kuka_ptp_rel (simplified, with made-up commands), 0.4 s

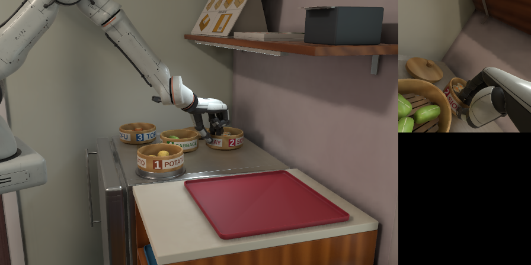R joints 16 35 106 117 31 -150, 775 -89 52, 35 6 -93, 92 16 36, 8, tips 22 50 176, 34 80 178, 9 79 178, -14 57 94, -31 56 84. Torso joints 536. Base. Camera -117 -1175 440, 59 77 -26, 79 -61 0

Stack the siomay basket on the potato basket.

GRIP(0.0)
SET_thumb({thumb_x 1.5, thumb_y 12.4, thumb_z -4.0})
SET_index({index_x -1.1, index_y -5.1, index_z -2.4})
SET_middle({middle_x -0.4, middle_y -5.5, middle_z -3.3})
SET_ring({ring_x 0.0, ring_y 0.0, ring_z -2.7})
SET_little({little_x 0.3, little_y 0.2, little_z -2.3})
